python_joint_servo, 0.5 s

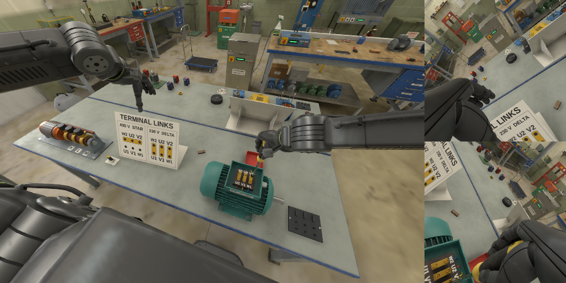R joints 123 31 -127 126 64 -43 76, 447 -39 410, -3 -2 -100, 85 53 -4, 21, tips 14 21 104, 18 53 105, 4 56 104, -11 49 101, -23 52 92. L joints 8 109 4 124 84 -64 53, 443 370 528, 0 0 -100, -98 -21 0, 81, tips 13 10 103, 18 -89 104, 3 -90 105, -11 -90 102, -24 -88 86. Torso joints 936. Base. Camera 126 27 802, 61 21 -77, 33 -94 0
right.servo_j([2.152, 0.534, -2.224, 2.200, 1.114, -0.749, 1.334])
right.gripper.move(0.021)
right.move_thumb(0.014, 0.021, 0.104)
right.move_index(0.018, 0.053, 0.105)
right.move_middle(0.004, 0.056, 0.104)
right.move_ring(-0.011, 0.049, 0.101)
right.move_little(-0.023, 0.052, 0.092)
left.servo_j([0.135, 1.903, 0.065, 2.172, 1.459, -1.115, 0.919])
left.gripper.move(0.081)
left.move_thumb(0.013, 0.010, 0.103)
left.move_index(0.018, -0.089, 0.104)
left.move_middle(0.003, -0.090, 0.105)
left.move_ring(-0.011, -0.090, 0.102)
left.move_little(-0.024, -0.088, 0.086)
torso.move(0.936)
base.move(0.000, 0.000, 0.000)

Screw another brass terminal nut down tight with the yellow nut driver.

right.servo_j([1.889, 0.697, -1.979, 1.939, 2.022, -0.720, -0.484])
right.gripper.move(0.006)
right.move_thumb(0.014, 0.048, 0.094)
right.move_index(0.017, 0.042, 0.101)
right.move_middle(0.005, 0.043, 0.099)
right.move_ring(-0.011, 0.048, 0.101)
right.move_little(-0.023, 0.053, 0.092)
left.servo_j([0.131, 1.904, 0.065, 2.173, 1.456, -1.114, 0.921])
torso.move(0.937)
